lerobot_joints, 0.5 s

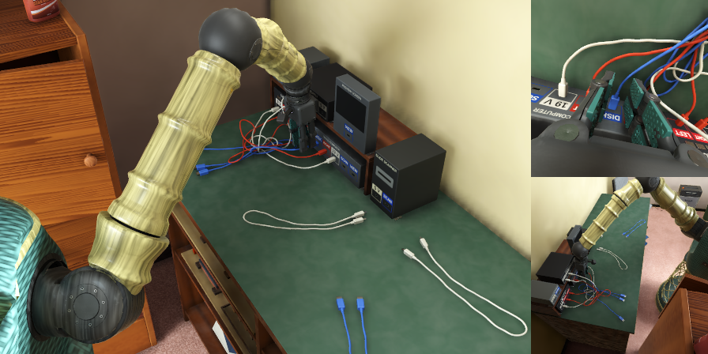R joints 139 22 -8 85 -20 -46 45, 819 -538 879, 9 -10 -99, 80 60 1, 26. Torso joints 495. Base. Camera -583 -614 1862, 78 11 -62, 11 -99 -3
{"j1.pos": 139.0, "j2.pos": 22.1, "j3.pos": -8.1, "j4.pos": 84.8, "j5.pos": -20.2, "j6.pos": -45.6, "j7.pos": 45.5, "grip.pos": 23, "t1.pos": 495.0, "forward.pos": 0.0, "left.pos": 0.0, "turn_left.pos": 0.0}

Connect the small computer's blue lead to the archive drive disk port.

{"j1.pos": 148.6, "j2.pos": 22.7, "j3.pos": -4.6, "j4.pos": 92.0, "j5.pos": -25.1, "j6.pos": -48.3, "j7.pos": 32.8, "grip.pos": 61, "t1.pos": 495.6, "forward.pos": 0.1, "left.pos": 0.0, "turn_left.pos": 0.0}
